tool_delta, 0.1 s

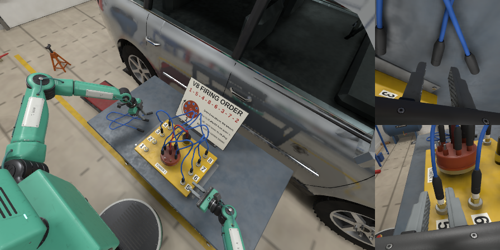R 75 896 186, -73 24 64, 66 -1 75, 22. L -247 968 662, 40 92 -6, 18 -1 98, 32. Base. Camera 1023, 5 85 53, 100 -6 0

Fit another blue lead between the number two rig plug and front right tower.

R500500500 L501499505500501499500 B500500500
